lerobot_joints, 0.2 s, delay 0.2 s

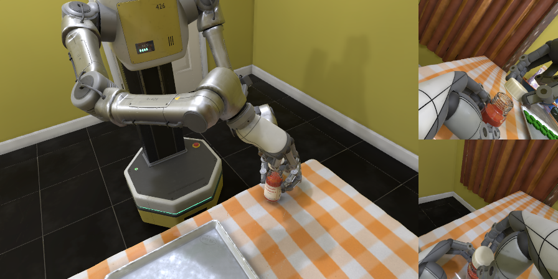R joints 71 21 -39 52 -117 63 -164, 788 45 135, -10 26 -96, 93 38 0, 30, tips 15 26 134, 26 73 136, 7 72 135, -11 47 60. L joints 26 6 -20 86 -3 -32 97, 785 51 54, 52 -80 -30, -84 -54 -1, 35, tips 14 -25 134, 24 -76 135, 6 -77 135, -11 -74 131. Torso joints 611. Camera 1152 -303 598, -71 34 -62, 48 87 -7
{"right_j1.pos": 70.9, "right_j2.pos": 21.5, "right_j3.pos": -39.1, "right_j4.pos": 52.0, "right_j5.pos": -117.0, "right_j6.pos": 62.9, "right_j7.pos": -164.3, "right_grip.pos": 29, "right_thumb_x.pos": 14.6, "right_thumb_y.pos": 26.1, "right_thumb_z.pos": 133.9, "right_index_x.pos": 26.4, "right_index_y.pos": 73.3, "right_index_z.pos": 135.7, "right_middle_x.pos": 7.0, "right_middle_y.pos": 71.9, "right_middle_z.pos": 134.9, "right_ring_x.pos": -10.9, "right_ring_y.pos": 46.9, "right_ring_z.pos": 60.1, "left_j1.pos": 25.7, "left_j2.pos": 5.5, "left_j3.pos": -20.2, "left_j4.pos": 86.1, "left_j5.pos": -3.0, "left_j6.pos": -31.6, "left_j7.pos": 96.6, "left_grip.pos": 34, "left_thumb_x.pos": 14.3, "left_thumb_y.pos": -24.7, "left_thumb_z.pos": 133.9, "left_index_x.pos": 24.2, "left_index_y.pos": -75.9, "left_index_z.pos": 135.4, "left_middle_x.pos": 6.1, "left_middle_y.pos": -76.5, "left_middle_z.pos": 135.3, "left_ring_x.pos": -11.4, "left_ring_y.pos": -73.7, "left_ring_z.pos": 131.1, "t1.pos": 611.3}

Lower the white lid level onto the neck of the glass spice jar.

{"right_j1.pos": 71.8, "right_j2.pos": 21.1, "right_j3.pos": -39.8, "right_j4.pos": 50.6, "right_j5.pos": -117.7, "right_j6.pos": 63.4, "right_j7.pos": -164.8, "right_grip.pos": 15, "right_thumb_x.pos": 17.6, "right_thumb_y.pos": 55.4, "right_thumb_z.pos": 124.9, "right_index_x.pos": 23.9, "right_index_y.pos": 56.2, "right_index_z.pos": 130.6, "right_middle_x.pos": 6.4, "right_middle_y.pos": 60.0, "right_middle_z.pos": 130.0, "right_ring_x.pos": -10.9, "right_ring_y.pos": 47.0, "right_ring_z.pos": 60.1, "left_j1.pos": 26.6, "left_j2.pos": 6.4, "left_j3.pos": -21.3, "left_j4.pos": 86.0, "left_j5.pos": -2.8, "left_j6.pos": -34.4, "left_j7.pos": 96.7, "left_grip.pos": 20, "left_thumb_x.pos": 17.3, "left_thumb_y.pos": -65.7, "left_thumb_z.pos": 117.9, "left_index_x.pos": 22.1, "left_index_y.pos": -51.8, "left_index_z.pos": 127.4, "left_middle_x.pos": 6.5, "left_middle_y.pos": -63.7, "left_middle_z.pos": 131.2, "left_ring_x.pos": -11.2, "left_ring_y.pos": -67.1, "left_ring_z.pos": 129.4, "t1.pos": 611.1}
